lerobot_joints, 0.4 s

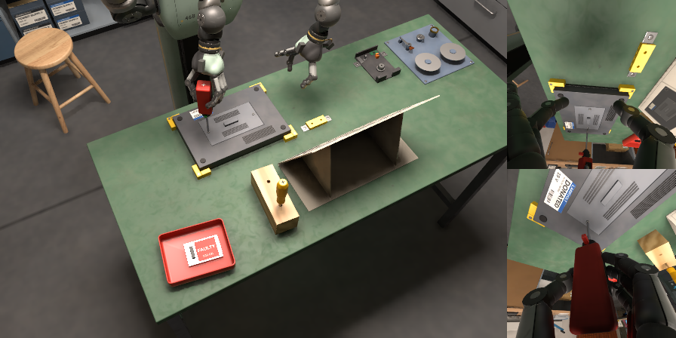R joints 150 13 -121 129 -69 24 148, 444 -139 196, 34 -31 -89, 72 70 3, 38, tips 0 -27 144, 23 23 146, 0 28 146, -23 20 145. L joints 117 60 -101 125 -73 25 -17, 436 187 135, 0 -35 -94, 100 2 -1, 66, tips 0 42 141, 23 -103 129, 0 -41 143, -23 -103 129. Torso joints 653. Base. Camera 1280 -410 1183, -47 25 -85, 45 89 1
{"right_j1.pos": 150.2, "right_j2.pos": 12.8, "right_j3.pos": -120.9, "right_j4.pos": 129.2, "right_j5.pos": -68.9, "right_j6.pos": 23.7, "right_j7.pos": 148.3, "right_grip.pos": 30, "right_thumb_x.pos": 0.0, "right_thumb_y.pos": -27.3, "right_thumb_z.pos": 144.0, "right_index_x.pos": 23.0, "right_index_y.pos": 22.8, "right_index_z.pos": 145.6, "right_middle_x.pos": 0.0, "right_middle_y.pos": 28.1, "right_middle_z.pos": 146.4, "right_ring_x.pos": -23.0, "right_ring_y.pos": 19.9, "right_ring_z.pos": 145.2, "left_j1.pos": 116.5, "left_j2.pos": 59.6, "left_j3.pos": -100.7, "left_j4.pos": 125.1, "left_j5.pos": -72.5, "left_j6.pos": 25.4, "left_j7.pos": -17.5, "left_grip.pos": 52, "left_thumb_x.pos": 0.0, "left_thumb_y.pos": 42.0, "left_thumb_z.pos": 141.2, "left_index_x.pos": 23.0, "left_index_y.pos": -102.7, "left_index_z.pos": 129.0, "left_middle_x.pos": 0.0, "left_middle_y.pos": -41.4, "left_middle_z.pos": 142.8, "left_ring_x.pos": -23.0, "left_ring_y.pos": -102.7, "left_ring_z.pos": 129.2, "t1.pos": 653.1, "forward.pos": 0.0, "left.pos": 0.0, "turn_left.pos": 0.0}

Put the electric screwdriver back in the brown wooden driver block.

{"right_j1.pos": 151.6, "right_j2.pos": 15.8, "right_j3.pos": -120.9, "right_j4.pos": 132.4, "right_j5.pos": -66.6, "right_j6.pos": 20.6, "right_j7.pos": 142.0, "right_grip.pos": 18, "right_thumb_x.pos": 0.0, "right_thumb_y.pos": -5.7, "right_thumb_z.pos": 136.6, "right_index_x.pos": 23.0, "right_index_y.pos": 12.9, "right_index_z.pos": 142.8, "right_middle_x.pos": 0.0, "right_middle_y.pos": 11.6, "right_middle_z.pos": 142.4, "right_ring_x.pos": -23.0, "right_ring_y.pos": 11.7, "right_ring_z.pos": 142.6, "left_j1.pos": 116.6, "left_j2.pos": 59.6, "left_j3.pos": -100.7, "left_j4.pos": 125.1, "left_j5.pos": -72.6, "left_j6.pos": 25.5, "left_j7.pos": -17.5, "left_grip.pos": 52, "left_thumb_x.pos": 0.0, "left_thumb_y.pos": 42.9, "left_thumb_z.pos": 140.6, "left_index_x.pos": 23.0, "left_index_y.pos": -102.5, "left_index_z.pos": 129.5, "left_middle_x.pos": 0.0, "left_middle_y.pos": -41.0, "left_middle_z.pos": 142.8, "left_ring_x.pos": -23.0, "left_ring_y.pos": -103.0, "left_ring_z.pos": 129.0, "t1.pos": 652.2, "forward.pos": 0.0, "left.pos": 0.0, "turn_left.pos": 0.0}
